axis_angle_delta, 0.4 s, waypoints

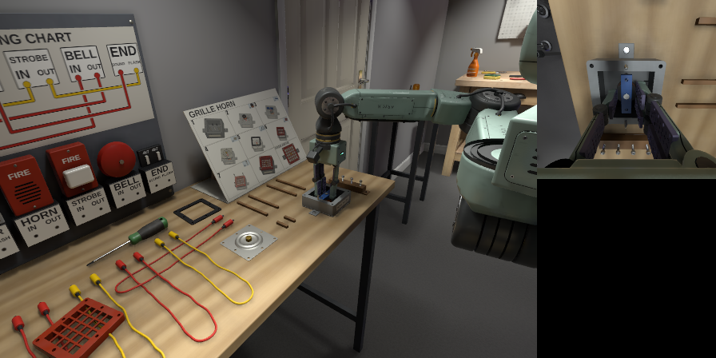R 637 -76 45, 0 0 -100, 98 21 0, 27. Base. Camera 131 483 449, 73 -52 -44, -60 -80 -6

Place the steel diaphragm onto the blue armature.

position: -0.1 0.1 1.9; rotation: 0.16 -0.27 -0.95 1.6
